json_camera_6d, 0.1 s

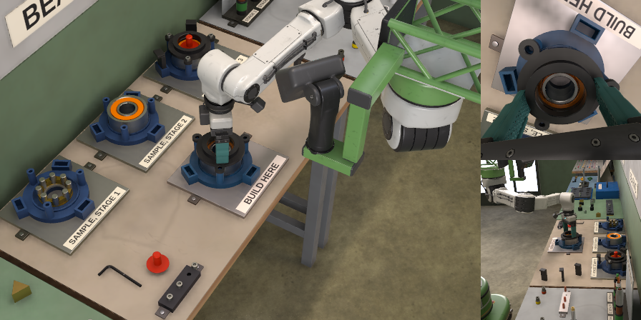R -47 -39 1791, -1 68 73, 11 73 -67, 87. Base. Camera 1364, 0 -68 -73
{"arm": {"position": [-0.047, -0.039, 1.791], "rotation": [0.994, -0.076, 0.082, 0.112, 0.731, -0.674], "gripper": 0.087}, "base": [0.000, 0.000, 0.000]}

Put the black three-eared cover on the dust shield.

{"arm": {"position": [-0.047, -0.039, 1.792], "rotation": [0.994, -0.077, 0.081, 0.112, 0.731, -0.673], "gripper": 0.094}, "base": [0.000, 0.000, 0.000]}
